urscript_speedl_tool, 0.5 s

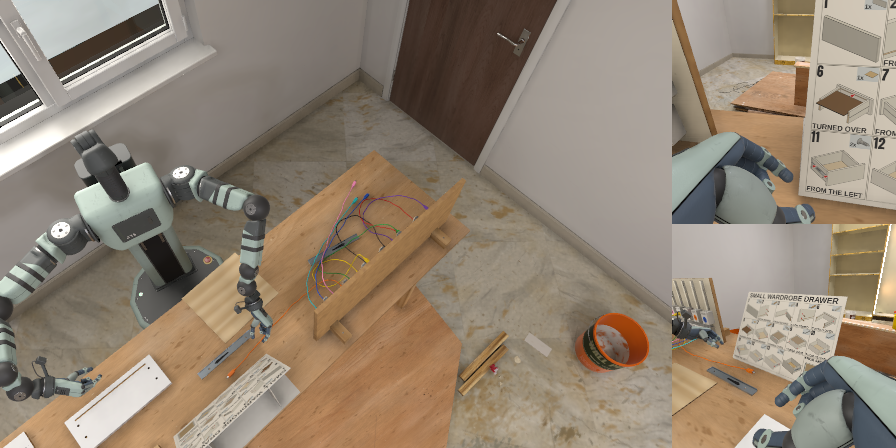R -701 1656 338, 44 62 65, 83 -1 -55, 15, tips 12 20 105, 12 59 105, 5 37 62, -8 34 55. L -202 1803 501, -28 69 -66, -95 -13 27, 15, tips 12 -20 104, 13 -59 105, 5 -37 62, -8 -34 55. Base. Camera 1892, 4 88 48, 100 -5 0

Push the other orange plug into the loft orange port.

speedl(in_tool([-0.001, 0.000, -0.001, 0.00, 0.01, 0.00]), a=5) # right
rq_move(207) # right
set_thumb([0.000, 0.000, 0.000]) # right
set_index([0.000, 0.000, 0.000]) # right
set_middle([0.000, 0.000, 0.000]) # right
set_ring([0.000, 0.000, 0.000]) # right
speedl(in_tool([0.043, 0.085, 0.156, -0.33, -0.17, 0.67]), a=5) # left
rq_move(208) # left
set_thumb([0.000, 0.000, 0.000]) # left
set_index([0.000, 0.000, 0.000]) # left
set_middle([0.000, 0.000, 0.000]) # left
set_ring([0.000, 0.000, 0.000]) # left
set_base([0.000, 0.000, 0.000])
